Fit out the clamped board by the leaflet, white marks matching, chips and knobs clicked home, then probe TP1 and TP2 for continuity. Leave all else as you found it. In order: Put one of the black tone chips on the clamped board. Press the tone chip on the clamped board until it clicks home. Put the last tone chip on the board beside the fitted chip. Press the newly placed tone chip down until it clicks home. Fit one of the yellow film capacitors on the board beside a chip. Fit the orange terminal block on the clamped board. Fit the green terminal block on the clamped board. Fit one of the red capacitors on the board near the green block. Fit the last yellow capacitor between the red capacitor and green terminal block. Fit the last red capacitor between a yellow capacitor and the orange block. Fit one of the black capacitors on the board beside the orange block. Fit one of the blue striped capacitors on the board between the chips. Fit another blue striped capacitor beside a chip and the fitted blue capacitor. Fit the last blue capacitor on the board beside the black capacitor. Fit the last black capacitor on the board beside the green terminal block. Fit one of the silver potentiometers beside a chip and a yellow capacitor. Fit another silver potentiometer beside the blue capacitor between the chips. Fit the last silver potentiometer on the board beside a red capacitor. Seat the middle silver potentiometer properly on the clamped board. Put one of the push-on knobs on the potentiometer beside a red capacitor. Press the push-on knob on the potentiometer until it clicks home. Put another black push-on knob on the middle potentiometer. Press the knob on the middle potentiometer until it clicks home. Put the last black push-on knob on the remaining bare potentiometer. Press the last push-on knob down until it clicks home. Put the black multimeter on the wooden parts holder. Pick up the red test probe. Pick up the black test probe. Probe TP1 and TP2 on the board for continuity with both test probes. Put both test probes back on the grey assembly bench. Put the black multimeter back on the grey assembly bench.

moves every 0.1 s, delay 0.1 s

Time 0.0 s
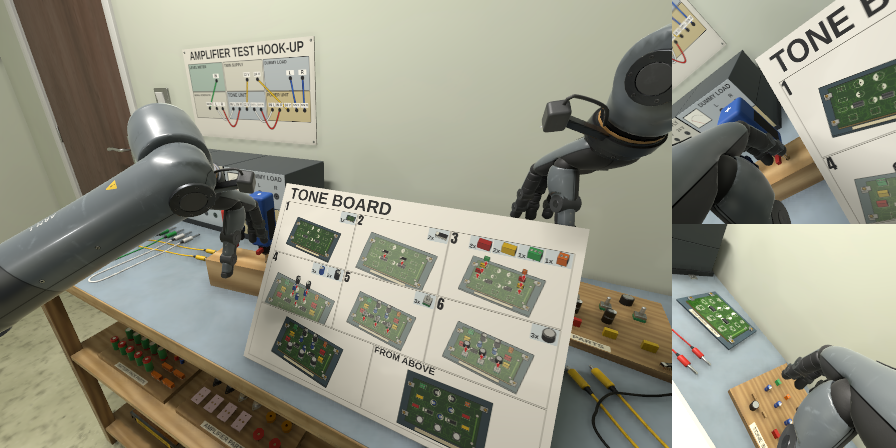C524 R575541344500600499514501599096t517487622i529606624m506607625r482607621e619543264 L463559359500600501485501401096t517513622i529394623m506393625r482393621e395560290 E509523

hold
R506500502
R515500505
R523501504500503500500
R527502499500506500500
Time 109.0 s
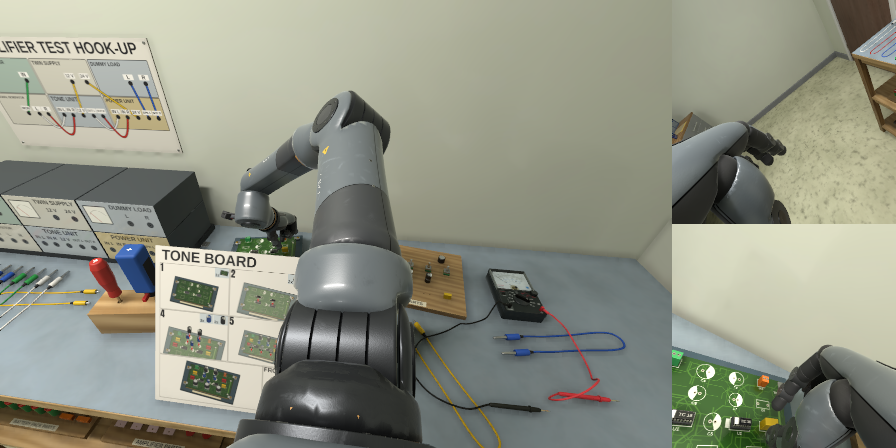C536 R464636416502600507540492591005t517531624i525561625m506544575r487540566e507531350 L371554181499600500599501489096t517513622i529394623m506393625r482393621e443555116 E417535

R547498478498507500500
R548498478499507500500
R548499478499507500500
R547499478499507500500
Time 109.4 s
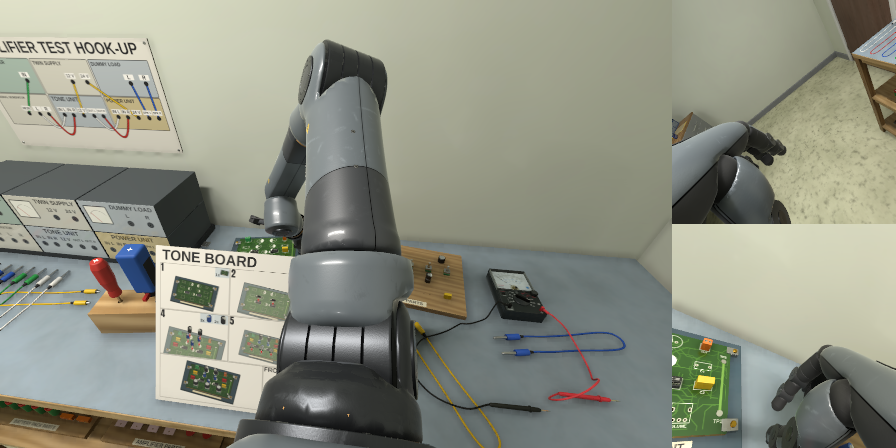C536 R484635407502600506549494587005t517531624i525561625m506544575r487540567e504517343 L371554181499600500599501489096t517513622i529394623m506393625r482393621e443555116 E417535

R547499477499507501500
R547499477499506501500
R547499478499506500500
R547499477500507500500
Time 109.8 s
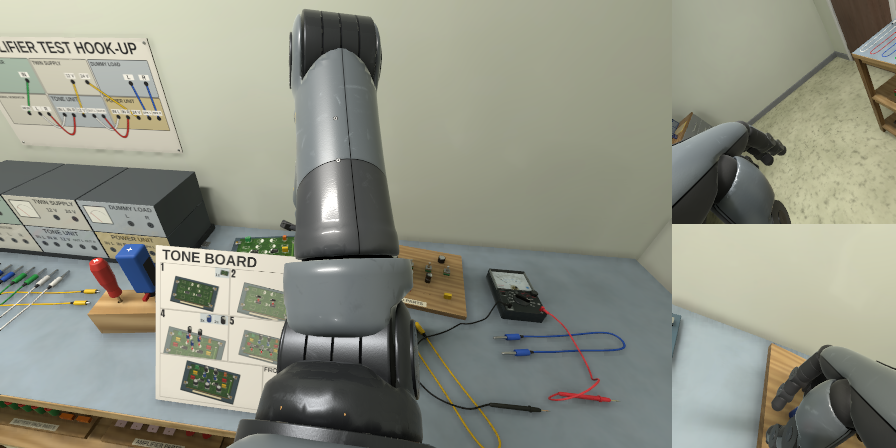C536 R505635397501600505557495582005t517531624i525561625m506544575r487540567e501510338 L371554181499600500599501489096t517513622i529394623m506393625r482393621e443555116 E417535

R547499477500507500500
R546499477499507500500
R544499479499506500500
R540501481500505500500
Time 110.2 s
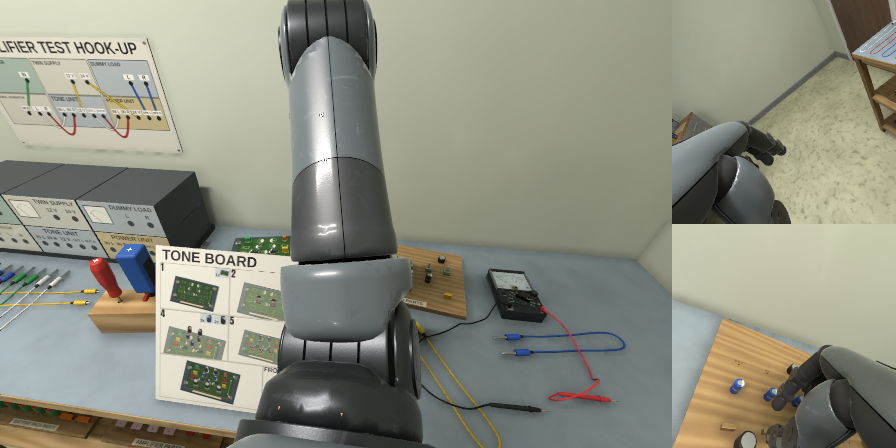C536 R525634388501600505565495576005t517531624i525561625m506544575r487540567e501507335 L371554181499600500599501489096t517513622i529394623m506393625r482393621e443555116 E417535

R526509487500504500500
R512515494
R504511499
R500504500
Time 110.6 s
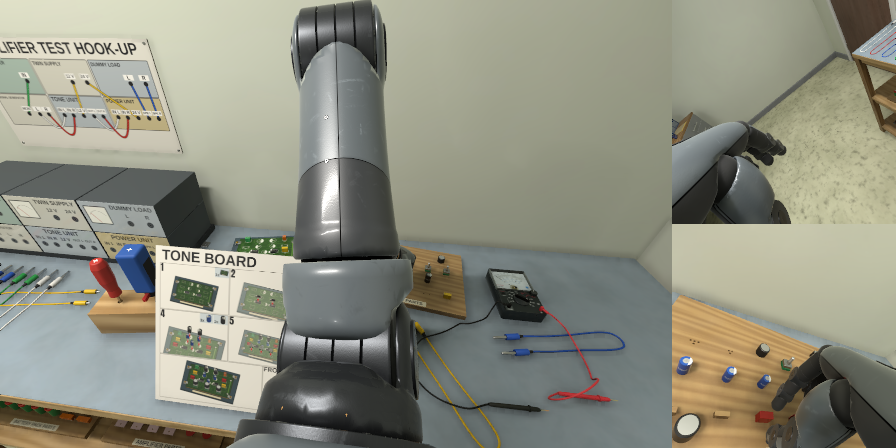C536 R537638382501600505569496572005t517531624i525561625m506544575r487540567e504509338 L371554181499600500599501489096t517513622i529394623m506393625r482393621e442555116 E417535

hold
hold
hold
hold
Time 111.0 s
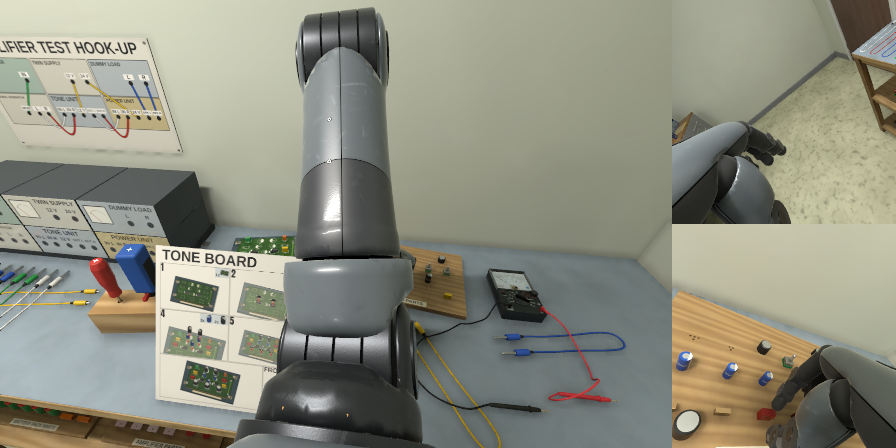C536 R537639382501600505569496572005t517531624i525561625m506544575r487540567e504510338 L371554181499600500599501489096t517513622i529394623m506393625r482393621e443555116 E417535

R502506504500499500500t500499500i500502500
R503510507500498500500
R502511505
R501508502
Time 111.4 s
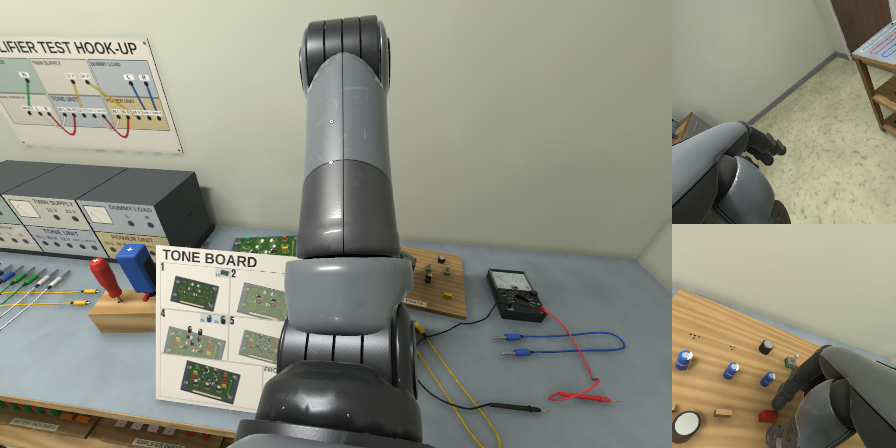C536 R538641383501600505568496573007t517530624i525563625m506544575r487540567e505512340 L371554181499600500599501489096t517513622i529394623m506393625r482393621e443555116 E417535

R500504500
hold
hold
R500501500t500506500i499494500
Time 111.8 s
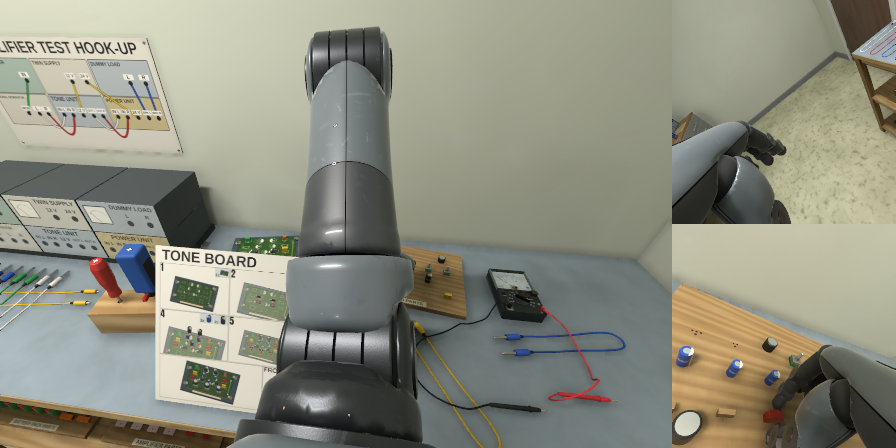C536 R538643384501600505568496573007t517530624i525563625m506544575r487540567e506514341 L371554181499600500599501489096t517513622i529394623m506393625r482393621e443555116 E417535

R500502500
Rt500506500i499493500
R500501500500500499500t500506499i499493499
Rt500506500
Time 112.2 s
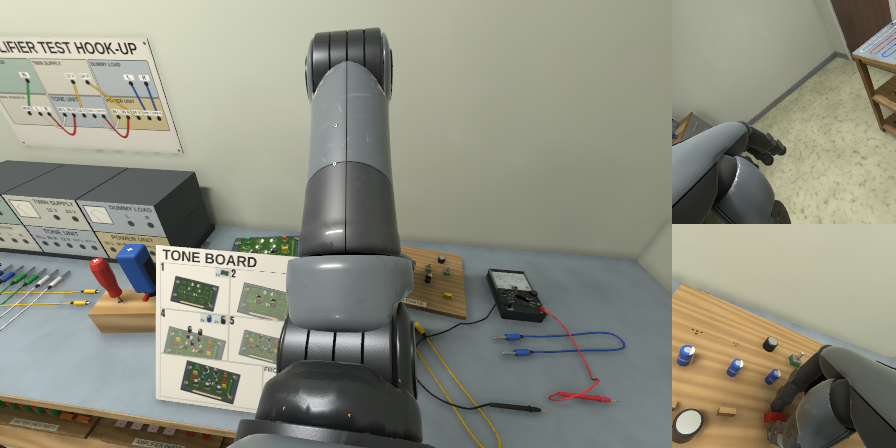C536 R538643384501600505568496573000t517534624i524558625m506544575r487540567e506514341 L371554181499600500599501489096t517513622i529394623m506393625r482393621e443555116 E417535

Rt501503499
Rt501507498i499492497m500500499r500500499
R500498500t502512495i499487494m500500497r500500497
R500492500t502514495i499485494
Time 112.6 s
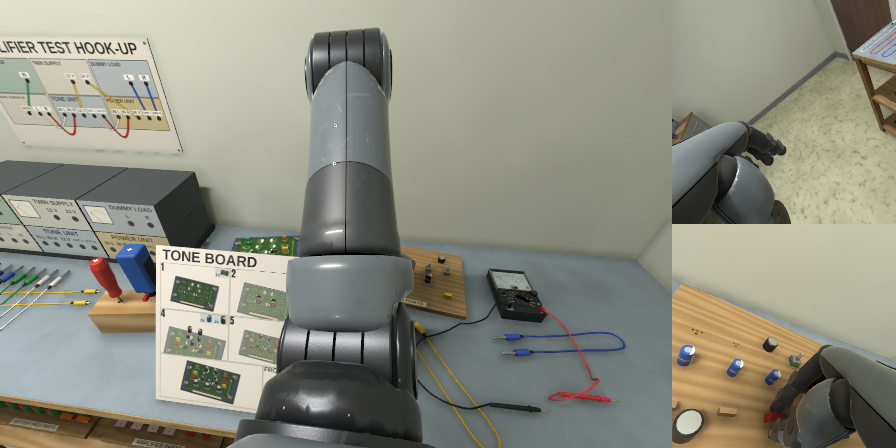C536 R538643384502600505568495573000t516536624i524556626m506544575r487540566e506514341 L371554181499600500599501489096t517513622i529394623m506393625r482393621e443555116 E417535

R500484500m500500497r500500497
R498477500m500500497r500500497
R485477504500499500500m500500497r500500497
R469481509500497501500i499486494m500500497r500500497
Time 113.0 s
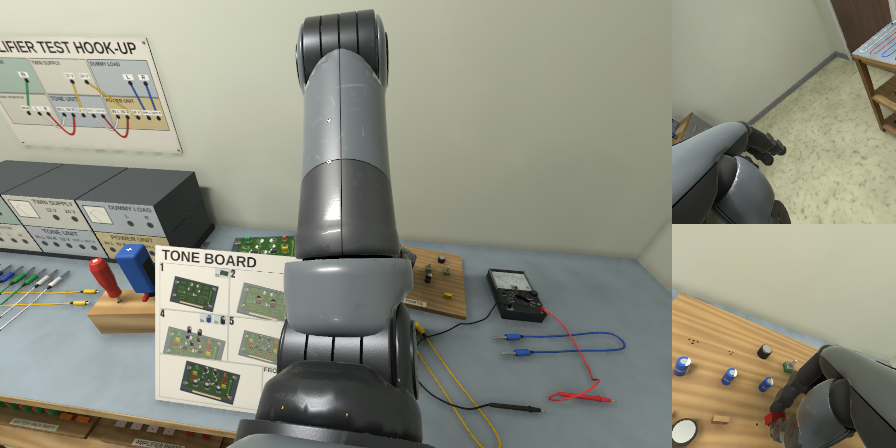C536 R537637384502600505568495573000t515537623i524555625m506544571r487540563e504509337 L371554181499600500599501489096t517513622i529394623m506393625r482393621e443555116 E417535

R458487514500496501500
R452492517500495500500t504510497i499488495m500500497r500501497
R451495517500495500500t504509498i499489496m500500497
R450496516499495501500t504510497i499488495m500500497r500501498
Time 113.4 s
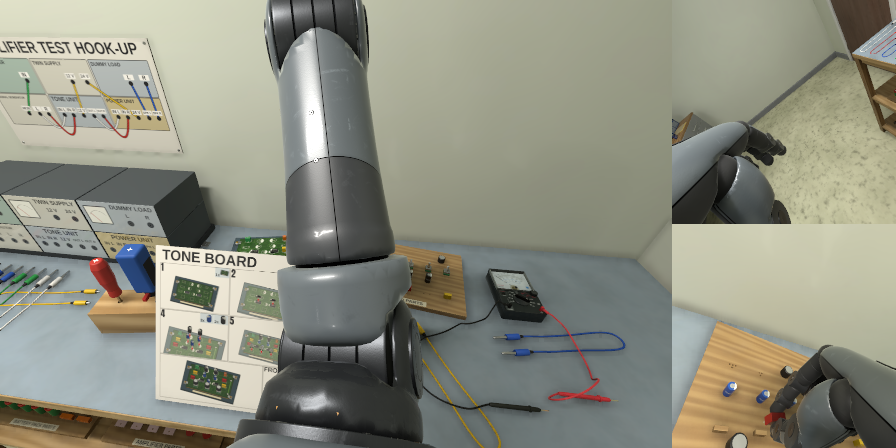C536 R521631389501600505564495576000t515537623i524555625m506544567r487541559e498505333 L371554181499600500599501489096t517513622i529394623m506393625r482393621e443555116 E417535

R450497516499495501500t504512496i499486494m500500497r500501498
R450498516500495501500t504513496m500501498e512506508
R450499516500495501500r500501499e513510511
R450500517500495500500e508514513
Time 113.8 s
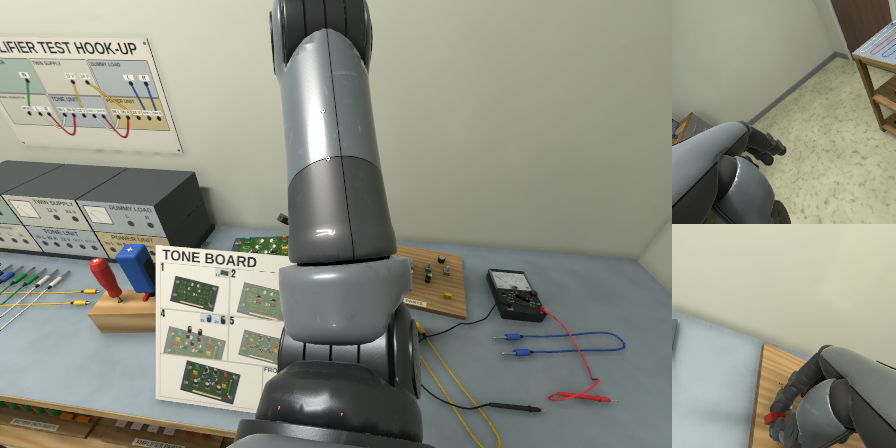C536 R499630396500600504559496581000t516537623i524555625m506544564r487542557e500506334 L371554181499600500599501489096t517513622i529394623m506393625r482393621e443555116 E417535

R451501517500495500500
R450502516500495501500
R450503515500495501500
R450503516500495500500
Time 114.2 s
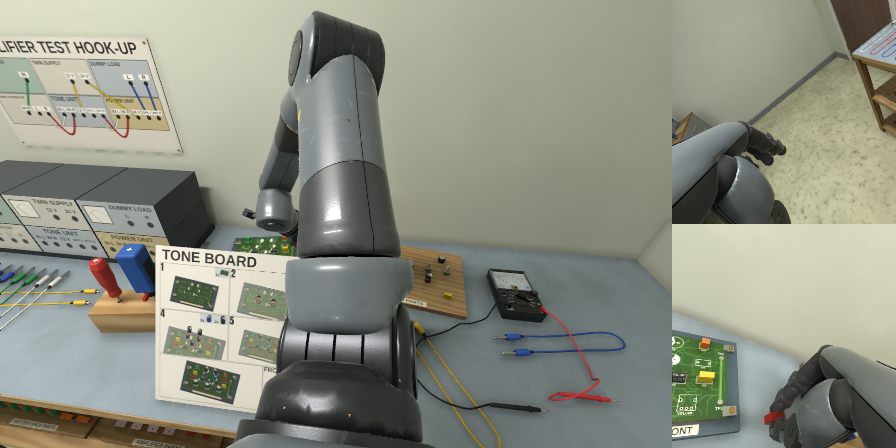C536 R477630402500600503552497585000t516537623i524555625m506545563r486543556e502513340 L371554181499600500599501489096t517513622i529394623m506393625r482393621e443555116 E417535

R450504516500495500500
R450506516501495501500
R450507516501495501500
R451507516501495501500
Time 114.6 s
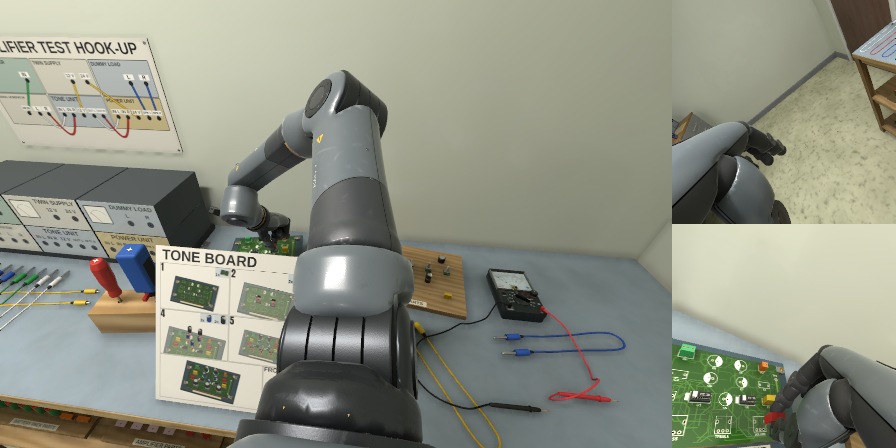C536 R455631409499600503546498589000t516537623i524555625m506545563r486543556e506530350 L371554181499600500599501489096t517513622i529394623m506393625r482393621e443555116 E417535

R453507515501496501500
R456508512501496500500
R469513507501497500500
R484516503501498501500
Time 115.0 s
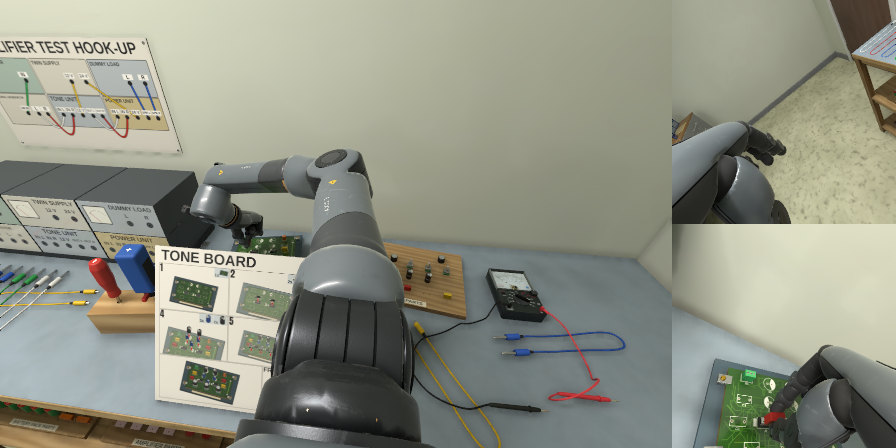C536 R435634415499600502541499591000t516537623i524555625m506545563r486543556e502557355 L371554181499600500599501489096t517513622i529394623m506393625r482393621e442555116 E417535

R494511501
hold
R500500500501499500500
hold
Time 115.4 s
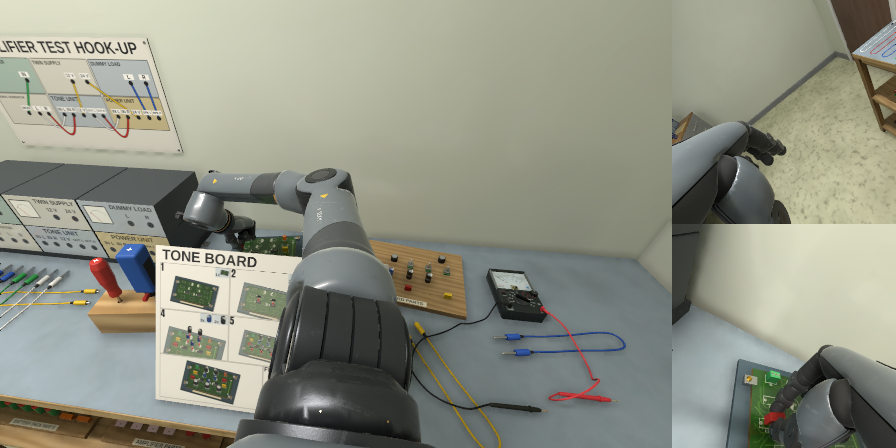C536 R431639416498600502540499592000t516537623i524555625m506545563r486543556e499562355 L371554181499600500599501489096t517513622i529394623m506393625r482393621e443555116 E417535

R500500500500500500500
R500501501499503499500
R501502502498505498500
R501504501499505498500
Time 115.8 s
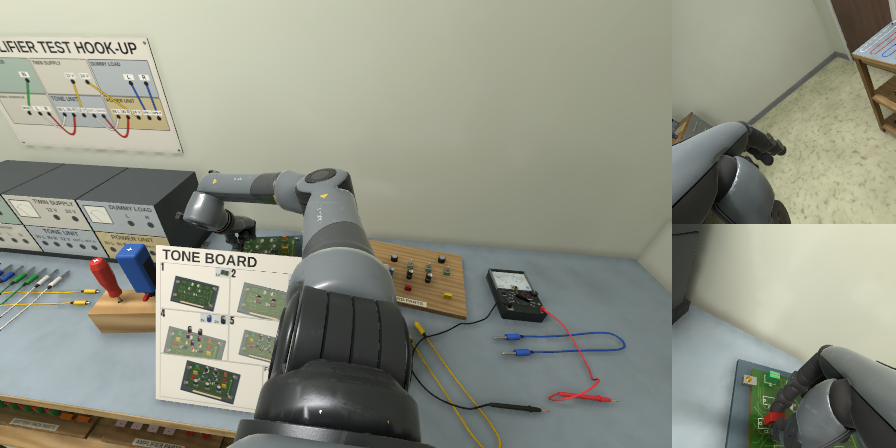C536 R431639416499600502541499591000t516537623i524555625m506545563r486543556e498563355 L371554181499600500599501489096t517513622i529394623m506393625r482393621e443555116 E417535

R500504500499503498500
R500503500
R500503500
R501505500
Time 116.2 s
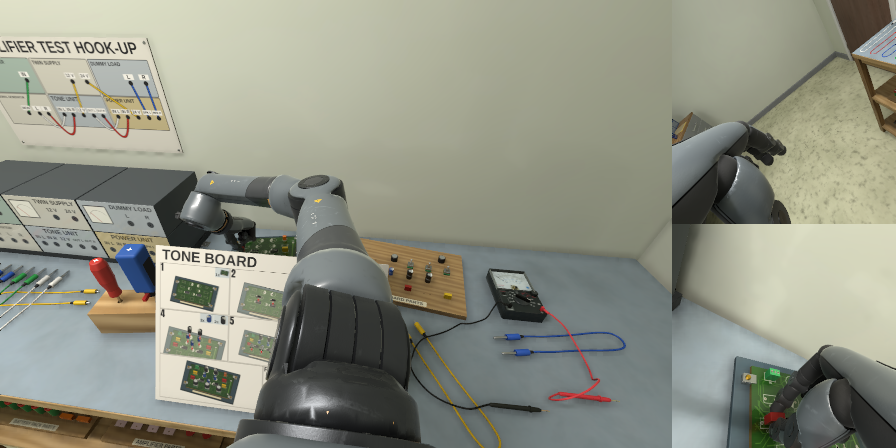C536 R432641416502600500545499589000t516537623i524555625m506545563r486543556e495565354 L371554181499600500599501489096t517513622i529394623m506393625r482393621e443555116 E417535

R500505500
R500503500
hold
Rt504509497i499489496
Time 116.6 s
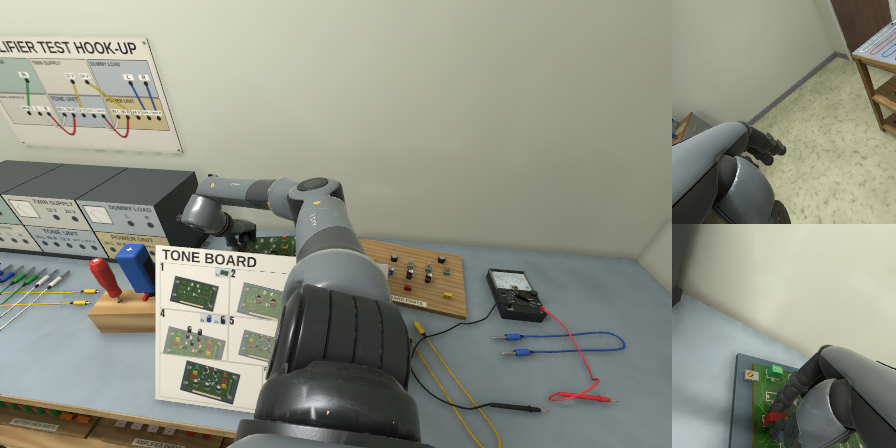C536 R432642416502600500545499589000t516537623i524555625m506545563r486543556e495566354 L371554181499600500599501489096t517513622i529394623m506393625r482393621e443555116 E417535

Rt504505499i499493498
Rt503504499i500494498m500500501
Rt501502499i500498499m500500501
Rt499500500i500500499m500500499
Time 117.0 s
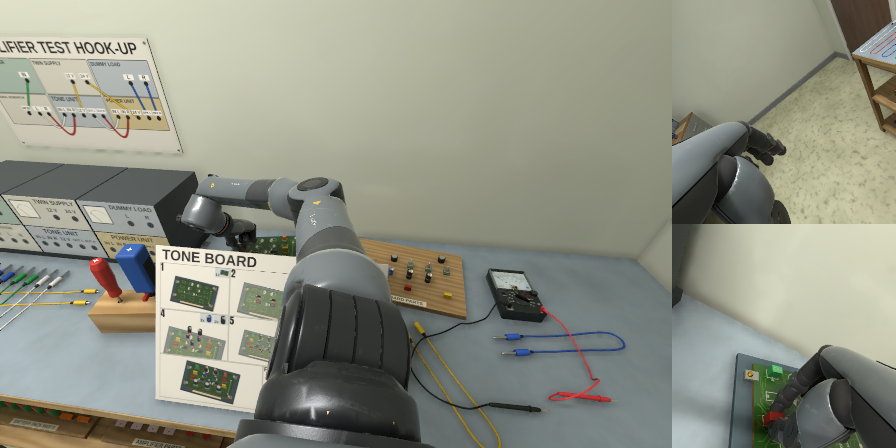C536 R432642416502600500545499589000t517536624i524555626m506545563r486543556e495566354 L371554181499600500599501489096t517513622i529394623m506393625r482393621e443555116 E417535

Rt499500500i500501500m500500499
Rt499499500i500502500
Rt500498500i500502500
Rt500496500i500504500
